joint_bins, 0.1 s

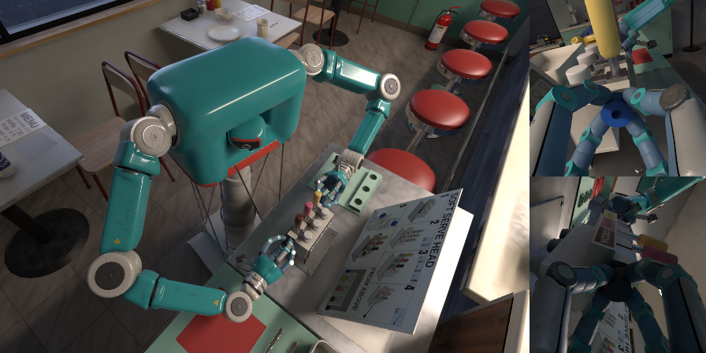R joints 37 51 -58 90 -20 59 96, 388 -110 968, -18 98 0, 40 7 91, 15, tips 0 -14 121, 15 0 122, 0 14 122, -13 0 121. L joints 48 61 -88 116 44 28 131, 351 74 971, 20 -98 0, -83 -16 53, 18, tips 0 15 121, 16 0 121, 0 -16 121, -15 0 121. Torso joints 492. Base. Camera 578 -403 1699, -44 43 -79, 66 75 4

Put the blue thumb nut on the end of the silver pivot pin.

135 131 118 128 138 126 161 0 128 128 128 128 128 128 128 128 128 128 128 128 118 127 140 128 113 124 93 6 128 128 128 128 128 128 128 128 128 128 128 128 128 128 128 128
